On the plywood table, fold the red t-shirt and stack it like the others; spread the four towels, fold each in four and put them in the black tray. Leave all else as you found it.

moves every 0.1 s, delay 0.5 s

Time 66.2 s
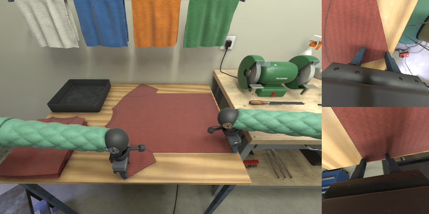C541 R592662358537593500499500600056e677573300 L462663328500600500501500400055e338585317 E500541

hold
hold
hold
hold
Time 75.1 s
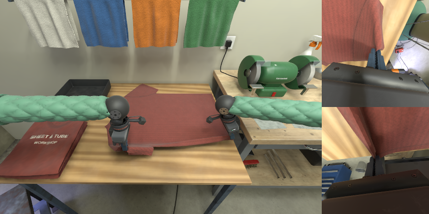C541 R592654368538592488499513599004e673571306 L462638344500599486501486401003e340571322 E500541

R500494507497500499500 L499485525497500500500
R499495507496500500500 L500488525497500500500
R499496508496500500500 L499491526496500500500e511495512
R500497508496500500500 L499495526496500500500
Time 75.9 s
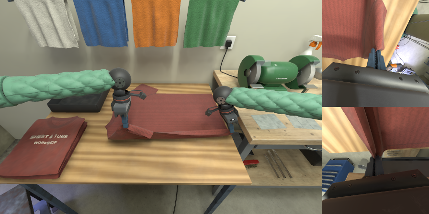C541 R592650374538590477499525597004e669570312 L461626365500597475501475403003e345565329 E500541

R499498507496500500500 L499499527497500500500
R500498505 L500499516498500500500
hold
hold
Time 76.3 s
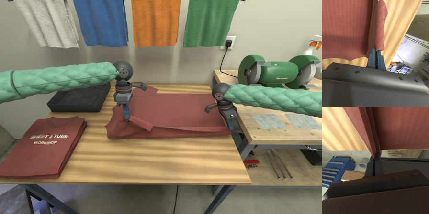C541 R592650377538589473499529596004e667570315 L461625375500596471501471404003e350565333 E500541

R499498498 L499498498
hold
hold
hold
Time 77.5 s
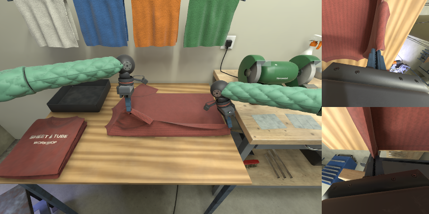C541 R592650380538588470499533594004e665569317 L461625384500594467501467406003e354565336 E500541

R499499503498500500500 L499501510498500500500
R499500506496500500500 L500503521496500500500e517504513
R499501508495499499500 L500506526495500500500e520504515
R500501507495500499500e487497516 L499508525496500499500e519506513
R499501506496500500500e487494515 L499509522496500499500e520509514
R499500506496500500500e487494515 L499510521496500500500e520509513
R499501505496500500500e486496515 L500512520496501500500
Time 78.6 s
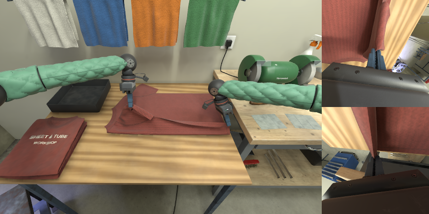C542 R592651384538584462499541591004e660567323 L461630398501591459501459409003e363568342 E500541

R499503504496500500500e484498515 L499521514496500500500
R499502503497500500500e485499514 L499521511496500500500
R499502502498500500500e486498513 L499518510497500500500
R499503502498500499500e487501512 L499521508497500500500
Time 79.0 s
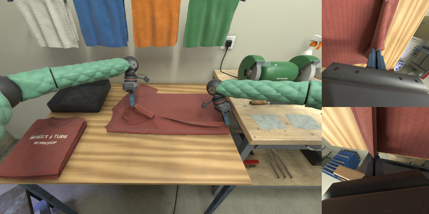C541 R592653387538582456499548588004e656564327 L461637407501588453500453412003e371572347 E500541

R500502502 L499519508497500500500
R499503501498500500500 L500520506497500500500
R499503501 L500518505498500500500e523511507
L499510502499500500500
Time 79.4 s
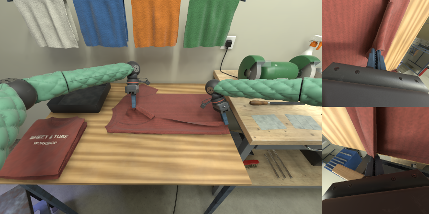C542 R592656389538579452499552585004e652562331 L461648414501584446500446416003e378577349 E500541

hold
hold
hold
L499499499
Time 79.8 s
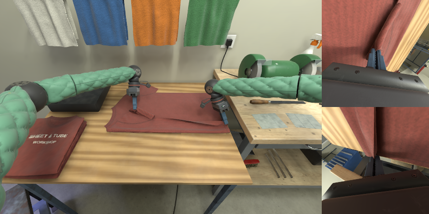C542 R592656390538578450499554584004e650561332 L461655417501582443500443418003e383581351 E500541

hold
hold
R500497499
hold
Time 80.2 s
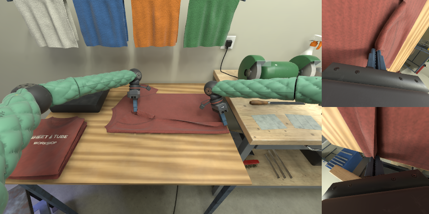C542 R592658390538578450499554584004e650562332 L461658417501582443501443418003e384582351 E500541

hold
hold
hold
hold
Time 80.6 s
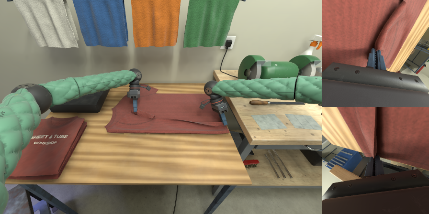C542 R592658390538578450499554584004e650562332 L461658417501582443501443418003e384582351 E500541

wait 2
R498498499501500500510 L499498500501500500510
R498498499503500500522 L499498500503500500523
R499498500503500500500 L499498501504500500500
R499498502504500500513 L499499502504501500503
R498498505507500500500 L500499505507500500500
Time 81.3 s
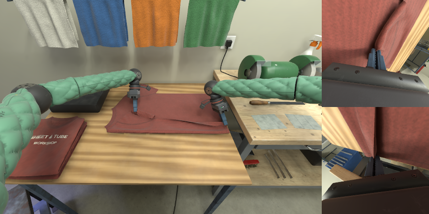C542 R592658390538578450499554584004e650562332 L461658417501582443501443418003e384582351 E500541

R499499507510500500503 L500500507511500500504
R499500509511500500500 L499500510513500500500
R499500512511500500503 L498500513513500500503
R498500515512500500500 L499500515514500500500
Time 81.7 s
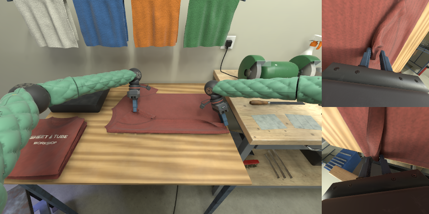C542 R592657390538580454499550586030e651561331 L461658418500585447500447415029e383581351 E500541

R499500516512500500505 L499500516514500500504
R499498516512500500500 L499499517513500500500e504497503
R499497517512500500503 L499497518512500500504
R499496517512500500500 L499496518512500500500
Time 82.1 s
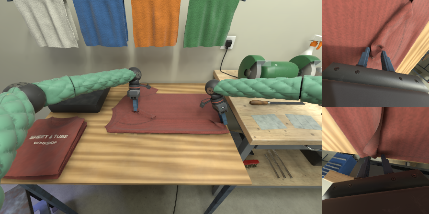C542 R591658395538586467499536593036e653561330 L461659423500593462500462407036e379580350 E500541

R499495518511500500500 L499496516511500500500
R499493518509500500500 L499493515508500500500
R498490519506499500504 L499490514506500500504
R498487519504500500500 L500487513505500500500
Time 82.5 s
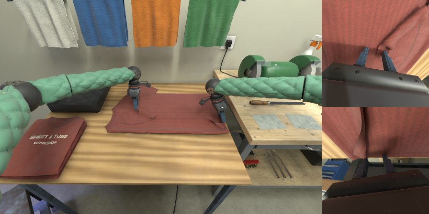C542 R591658403538591482500519598044e654560329 L461658431500598481500481402044e377577349 E500541

R497483519504500500500e487496512 L500483512504500500500
R496480519504500500500e488493511 L500479511504500499500
R496479519504500500500 L500477509504500499500
R498487510 L499486504502500500500
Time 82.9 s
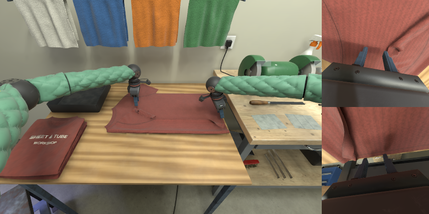C542 R591656411538593494499507600048e654559329 L461656438500600493500493400048e377576349 E500541

R499493503501500499503 L500493501501500500503
hold
hold
L499499499
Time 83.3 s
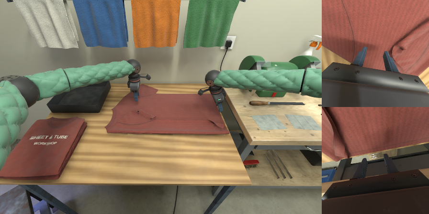C542 R590649420537593499499501600048e651556331 L461649443500600499500499400048e377572350 E500541

hold
hold
hold
hold
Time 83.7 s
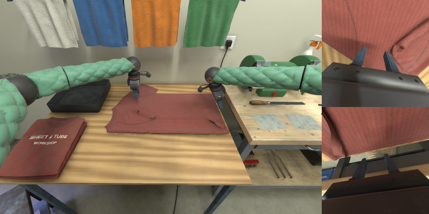C542 R590648420538592500500500600051e651556332 L462648444500600500500500400051e377572350 E500541

L499498499
L499498498
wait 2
L499498499
hold
R497498491500500500491 L503498490500496500500e506502503
R492499477 L509499474500488500500e498501499
R489499468500500500482 L513499463500483500504
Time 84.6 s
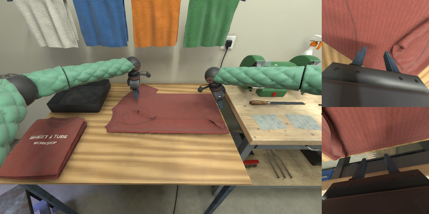C542 R590648420538592500500500600051e651556332 L462647443500600500500500400051e377572350 E500541

R488498466e504503496 L514499461500481500500e500508500
R488498469500500501491e503501498 L513499464500480500506e497507497
R490501471e502503498 L511501467500481500500e497507497
R491502473500500500491 L511503469499481500503e499508498
R491501476 L510502473499481499500e502508500
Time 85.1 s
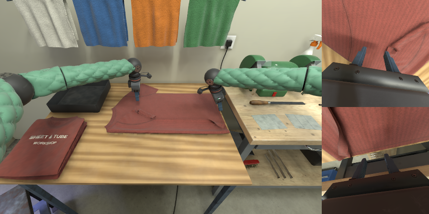C542 R587647412538592500499500600033e654555329 L465647434500600500515500401051e373570348 E500541

R492502477500500500495 L509503474499481499500
R493503477 L508504475500481500500
R493504478 L508506477500481500500
R494507480 L507508480500482500500
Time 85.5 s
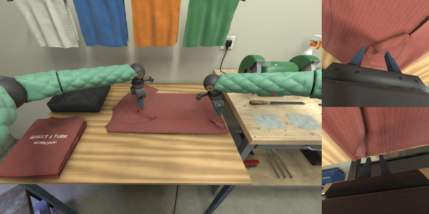C541 R583648400537593501499500600015e657555326 L471648420499600500543501410060e370572346 E500541

R495509484500500500491 L506511483500482500500
R496510488 L505512487500482500500e505511501
R497511492 L503513492500486499500e506509502
R498513497 L501513497500493499500e507511502
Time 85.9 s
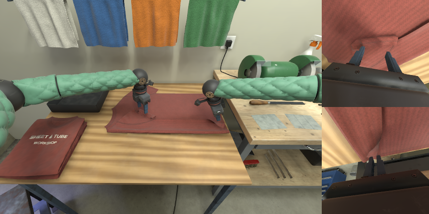C541 R580650390537593501499500600009e659557324 L475651409500600500570500428060e368575345 E500541

R499514499 L500513499e507511502
R499512500 L499511500
R500507501 L500507501
R501501503 L502502503
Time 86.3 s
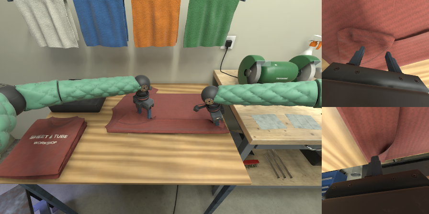C541 R578656386537593501499500600000e659559324 L477657405500600500584500446060e368578344 E500541

R502499507 L504499506
R503498511 L506498509
R504498514e492500508 L508498513
R504498515e491499509 L509499514
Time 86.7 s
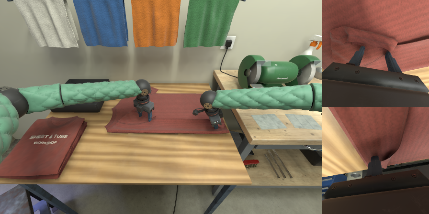C541 R579661386537593501499500600000e658562325 L477661405500600500584500446060e369581344 E500541

R505498515500500500500 L509499514
R505498514 L508498514500500500500
R504498514 L509497513
R504498513 L508498512
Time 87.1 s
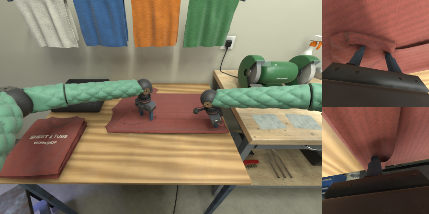C541 R580661391537593501499500600000e658562326 L480661410500600500584500446060e373581346 E500541

R504498512 L509499511
R505498511 L509499511
R505498511 L509498510
R505498511 L509498511
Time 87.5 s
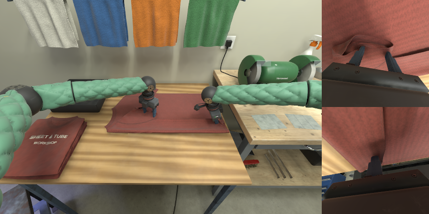C541 R583661398537593500499500600000e656561327 L485661416500600499584500446060e379582349 E500541

R504498512 L507498511
R504498514 L504498512e517501507
R503496516500500500510 L502496514500500500495e517499507
R503493518500500500508 L500492515500500500497
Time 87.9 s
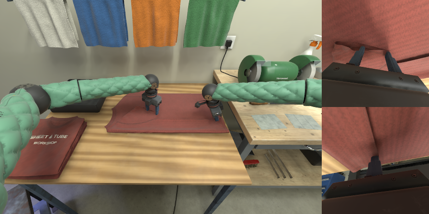C542 R585661404537593500499500600000e655562328 L489661422500600499584500446060e384582352 E500541

R502488520501500500507e487497512 L500487515
R502483523 L500481517501500500497
R502479525500500500514 L500476518501500500493
R502477527 L499473519
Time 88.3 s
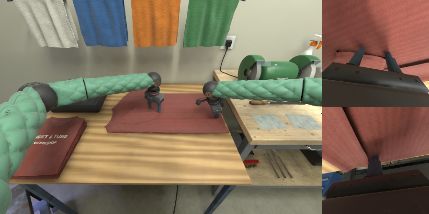C542 R587661410537593500499500600006e653562329 L491661427500600499584500446056e389581354 E500541

R501481521 L499479515
R500489510 L499489507
hold
hold
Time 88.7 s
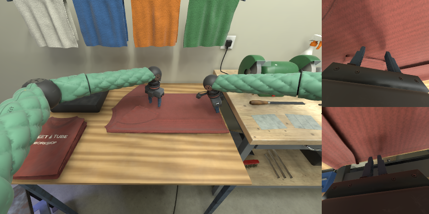C542 R588655420537593500499500600020e650559333 L491654435500600500584500446050e393578356 E500541

hold
hold
hold
R500499513500500499503 L495499516504500497500e509503503
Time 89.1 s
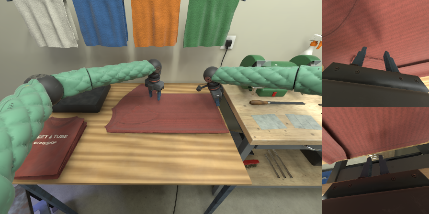C542 R589650426537593500499500600020e648557334 L491649439500600500584500446050e394576357 E500541

R500499527500500499506 L489499532508500495497
R499499532e473506520 L485499539510499494500
R500499530500500500503e474505518 L487500537510499493500
R501498528 L488499535511500493500
R501499526501500499503 L488499533511500494497
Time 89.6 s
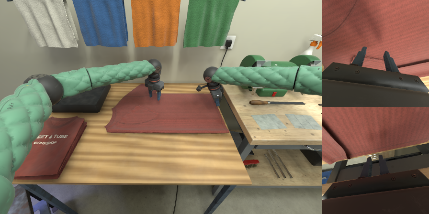C542 R589650428537593500499500600020e646558336 L490649441501600502584500446050e394576357 E500541

R501500524 L487501531511499494500
R500500524 L487501532510499494500
R501501523 L486502532509499495500
R500502522 L486503531508500495500e515512504
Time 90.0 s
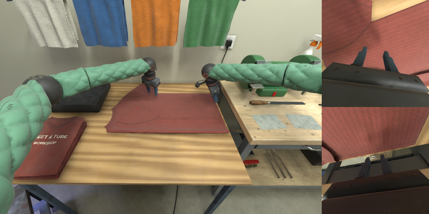C542 R589652441537593500499501600029e638559341 L485650458511598516585499447047e393578356 E500541

R501503522e468512517 L485505532507500495500e518513504
R500503521e467511517 L485505531507500496497e522514505
R501502520 L486506529507500496500e524514505
R501505517 L488507526507500496500
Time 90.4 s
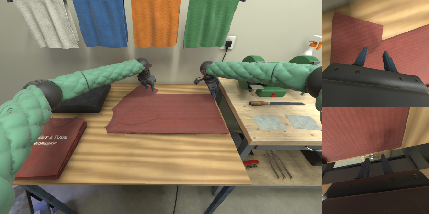C542 R590652451538593500499500600032e631562346 L481651470518594528585500447044e393582355 E500541

R501505512 L491508520507500496500
R501506508 L494507515507500496500
R500506504 L497505509
R500506502 L499504505
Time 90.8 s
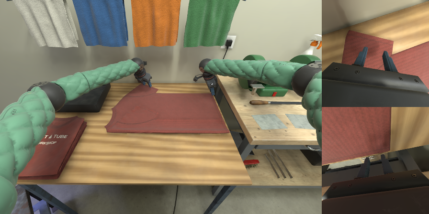C542 R591654461538593500499500600032e622563351 L475653484524590538585500447041e396584355 E500541

R501505500 L501504502
R501505499 L500504501
R500503499
hold
